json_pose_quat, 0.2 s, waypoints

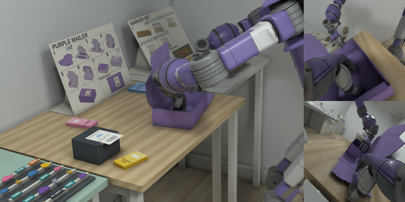R 431 -188 788, 3 24 -97, 10 97 24, 24, tips 17 18 108, 17 72 108, 6 44 74, -10 41 66. L 449 81 797, 1 0 -100, 9 100 0, 45, tips 15 -15 124, 21 -74 125, 4 -77 125, -12 -76 121. Base. Camera 41 1824 1548, 26 -90 -36, -96 -26 -5
{"right": {"position": [0.431, -0.188, 0.788], "rotation": [0.008, 0.050, 0.992, 0.119], "gripper": 0.024, "thumb": [0.017, 0.018, 0.108], "index": [0.017, 0.072, 0.108], "middle": [0.006, 0.044, 0.074], "ring": [-0.010, 0.041, 0.066]}, "left": {"position": [0.449, 0.081, 0.797], "rotation": [0.003, 0.047, 0.999, 0.001], "gripper": 0.045, "thumb": [0.015, -0.015, 0.124], "index": [0.021, -0.074, 0.125], "middle": [0.004, -0.077, 0.125], "ring": [-0.012, -0.076, 0.121]}, "base": [0.000, 0.000, 0.000]}

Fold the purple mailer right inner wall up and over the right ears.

{"right": {"position": [0.433, -0.174, 0.805], "rotation": [0.007, 0.050, 0.991, 0.126], "gripper": 0.009, "thumb": [0.017, 0.022, 0.106]}, "left": {"position": [0.446, 0.084, 0.782], "rotation": [0.000, 0.047, 0.999, 0.003], "gripper": 0.030, "thumb": [0.016, -0.030, 0.123], "index": [0.021, -0.069, 0.125], "middle": [0.004, -0.075, 0.125]}}
